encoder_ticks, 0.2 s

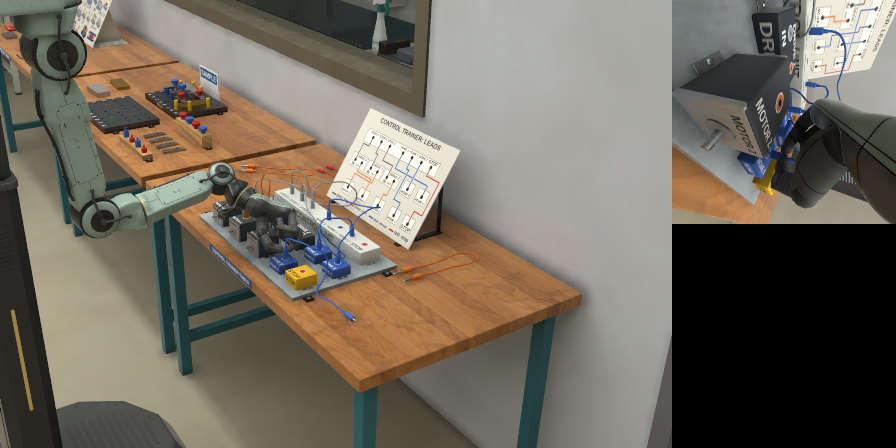R joints -3 1 97 -53 -68 -3, 555 -167 64, -14 -81 -58, 99 -13 -6, 1, tips 23 41 129, 24 69 132, 8 54 76, -14 52 68. Torso joints 651. Base. Camera -356 -1841 1078, 48 76 -44, 85 -53 1
2011,2055,3157,1440,1272,2008,1,23,41,129,24,69,132,8,54,76,-14,52,68,651,0,0,2048

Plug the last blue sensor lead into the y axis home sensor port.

2004,2050,3154,1401,1281,2029,8,23,35,129,23,76,131,8,53,80,-14,50,71,651,0,0,2048
